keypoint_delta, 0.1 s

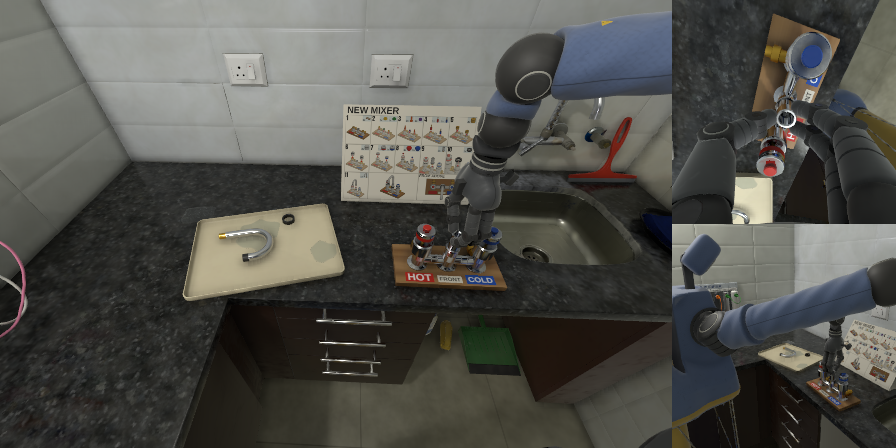R 285 485 472, 0 100 0, 18 0 -98, 16, tips 0 -20 176, 15 18 178, -15 18 178. Base. Head -6 44. Camera 619, 0 70 72, 100 0 0

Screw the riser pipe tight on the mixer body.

R502500500511501486489501515t500511496i500490497m500490497 B500500500 E501500
